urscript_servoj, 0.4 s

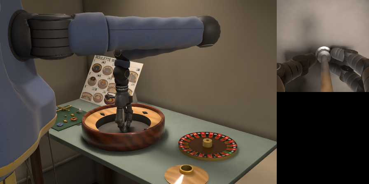R joints 87 55 -107 122 -73 -13 161, 591 -305 43, 2 0 -100, 99 -10 2, 23, tips 0 -23 176, 15 23 177, -15 22 178. Torso joints 757. Base. Camera -903 -731 716, 93 22 -31, 22 -98 -3
servoj([1.5157, 0.9655, -1.8744, 2.1303, -1.2795, -0.2303, 2.8098])
rq_move(216)
set_thumb([0.000, -0.023, 0.176])
set_index([0.015, 0.023, 0.177])
set_middle([-0.015, 0.022, 0.178])
set_torso([0.757])
set_base([0.000, 0.000, 0.0000])

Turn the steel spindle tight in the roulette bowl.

servoj([1.5188, 0.9657, -1.8716, 2.1327, -1.2845, -0.2253, 2.8130])
rq_move(211)
set_thumb([0.000, -0.025, 0.176])
set_index([0.015, 0.024, 0.178])
set_middle([-0.015, 0.024, 0.178])
set_base([0.000, 0.000, 0.0002])
